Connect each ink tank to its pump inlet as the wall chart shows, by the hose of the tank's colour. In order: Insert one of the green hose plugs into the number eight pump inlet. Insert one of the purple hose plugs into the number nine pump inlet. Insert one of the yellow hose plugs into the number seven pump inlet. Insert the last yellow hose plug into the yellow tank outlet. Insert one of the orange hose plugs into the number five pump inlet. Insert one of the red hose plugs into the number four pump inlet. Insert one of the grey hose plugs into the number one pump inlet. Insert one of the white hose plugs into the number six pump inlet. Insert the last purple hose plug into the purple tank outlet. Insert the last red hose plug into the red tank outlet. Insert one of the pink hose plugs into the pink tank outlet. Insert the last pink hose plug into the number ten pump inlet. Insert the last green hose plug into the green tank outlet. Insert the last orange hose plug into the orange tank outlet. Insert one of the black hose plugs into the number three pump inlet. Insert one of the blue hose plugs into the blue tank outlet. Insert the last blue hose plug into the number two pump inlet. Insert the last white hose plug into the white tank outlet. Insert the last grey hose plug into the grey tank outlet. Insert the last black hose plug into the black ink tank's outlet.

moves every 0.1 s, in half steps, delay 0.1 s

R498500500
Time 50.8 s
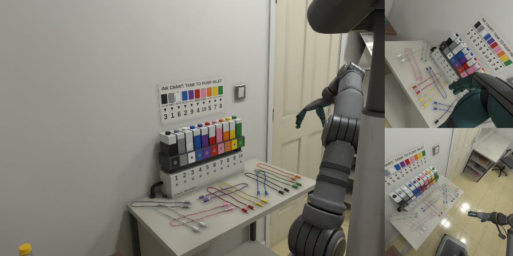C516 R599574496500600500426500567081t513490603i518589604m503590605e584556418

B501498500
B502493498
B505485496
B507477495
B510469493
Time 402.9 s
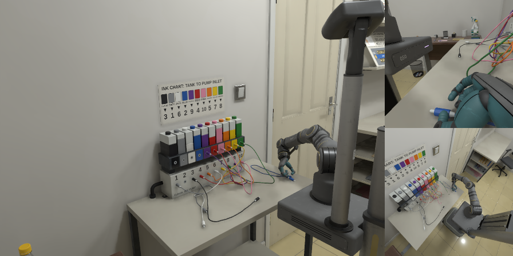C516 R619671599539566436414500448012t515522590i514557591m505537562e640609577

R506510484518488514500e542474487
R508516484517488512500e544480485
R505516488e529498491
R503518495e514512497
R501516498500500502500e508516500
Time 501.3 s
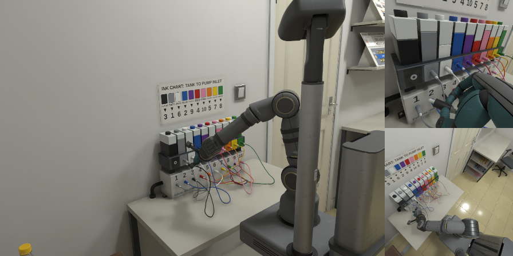C516 R488627545443578526542501591002t514528591i515547592m506538553e569550490

R443520551502570500500
R451518551502550500500
R462514547502530501500
R477506532
R490502517500504502500
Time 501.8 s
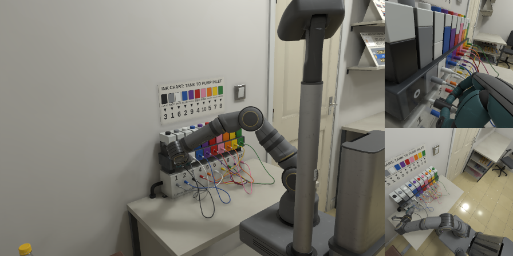C516 R476631556463578550580500559002t514528591i515547592m506538553e545566504

hold
R502498501
Rt502518489i504482487
Rt501514492i503486490m500501499
Rt500510494i502489493
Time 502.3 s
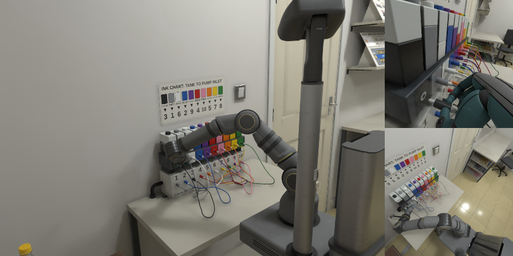C516 R475632558464578551582500558002t514528591i515547592m506538553e543568505

R501498504498500499500
R500496510490502494500
R500496515487504491500
R496498517
R493500514
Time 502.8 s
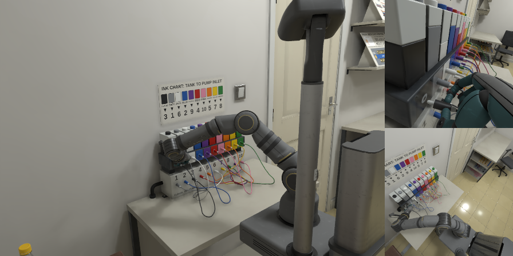C516 R475631559467582547582500557003t513527590i518547592m506539552e543569506

R493500512
R494498510
hold
Rt503512494m500499501
Rt504514493i500486490
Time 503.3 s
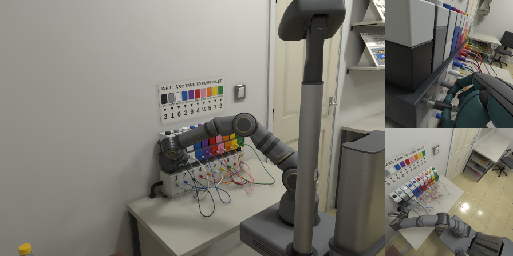C516 R473631561468582547583500556003t512527590i518547592m506539552e541572507

Rt504516492i501485489
Rt505518490i502483487
Rt505519489i503482486
hold
Rt503517491i504484488
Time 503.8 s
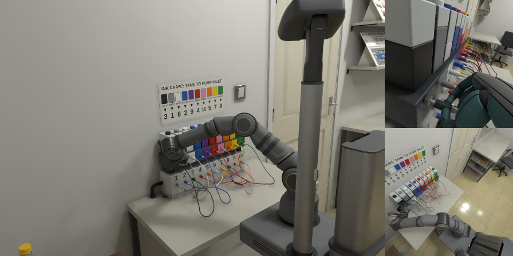C516 R473631561468582547583500557002t514528590i515547592m506538553e541572507

Rt503515492i504485489
hold
hold
Rt503517491i504484488
Rt503518490i504483487
Ri504482486
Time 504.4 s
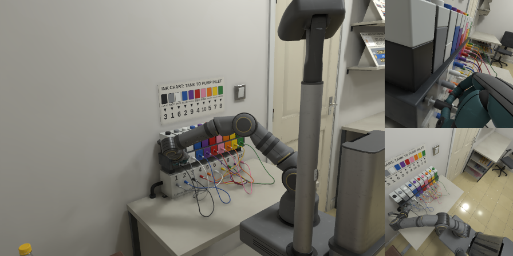C516 R473631561468582547583500556002t514528590i515547592m506538553e541572507

Rt503519489i504481485
Rt504520488i505480484
Rt504521487i505480483
R497500503
R493502506
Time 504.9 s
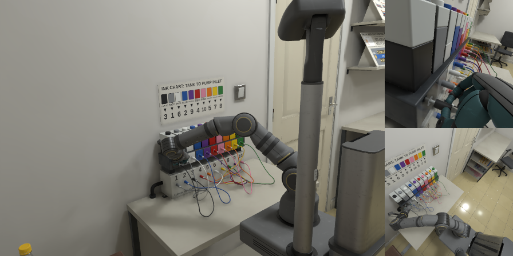C516 R473631561468582547583500556002t514528590i515547592m506538553e541572507

R488502511
R485502514
R484500516
R484500516
R484500516
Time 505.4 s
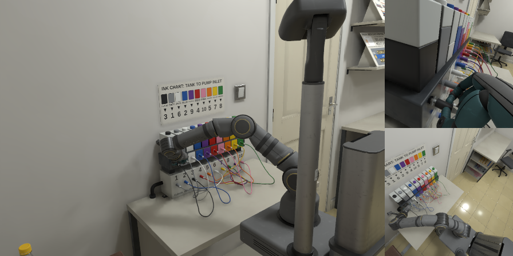C516 R472632562468582547583500556002t513529590i515548592m506538553e539574507

R488502511
R499500502
R507500496
hold
R504500501
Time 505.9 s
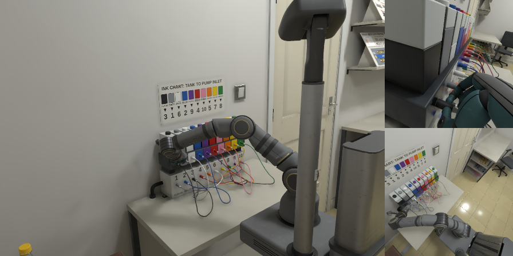C516 R471632563468582547583500556001t513529590i515548593m506538553e539574508

Rt503519487i505480484
Rt503517489i505481486
Rt502513492i503485490m500501499
Rt501509495i502489493
hold
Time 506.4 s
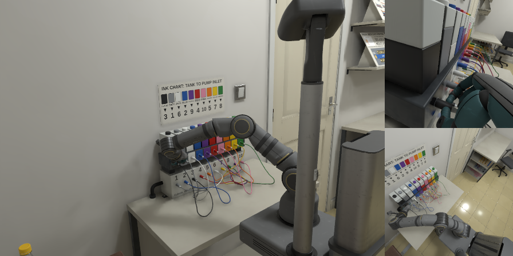C516 R472632563468582547582500557002t514529590i515548593m506538553e540574508

Rt501511494i501487492
Rt502513493i497487491
Rt503515492i498485490m500499501
Rt504516491i502484489
Rt504518489i503482487
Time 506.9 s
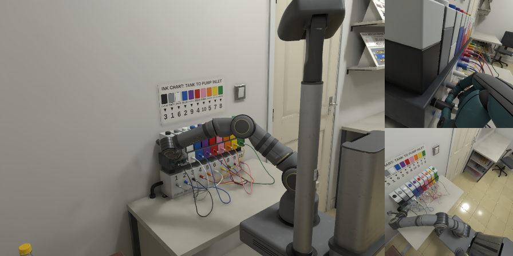C516 R472631563468582547583500556003t513528590i516548593m506538552e540574508

Rt504519488i504481486
Rt503513493i503487492
Rt500502499i500498499
Rt500499500i500501500
Rt500498500i500502500
Rt500497500i500503500
Rt500497500i500503500
Rt500494500i500507499m500499503
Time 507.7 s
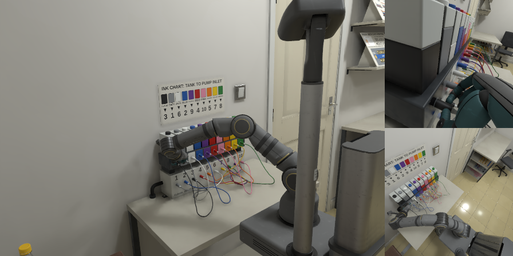C516 R472632563468582547582500557005t513527590i515550593m506538553e540573508

Rt500497500i499505499m500499506
Rt501499500m500499506
Rm500500505
Rm500500504
hold
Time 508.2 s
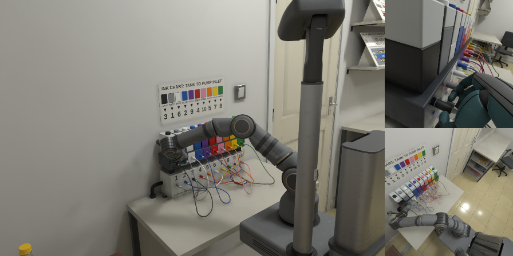C516 R472632563468582547582500557011t514523590i514556592m506536559e540574508

R505488497
R513464484
R528440464
R550426434m500500501
R567428407
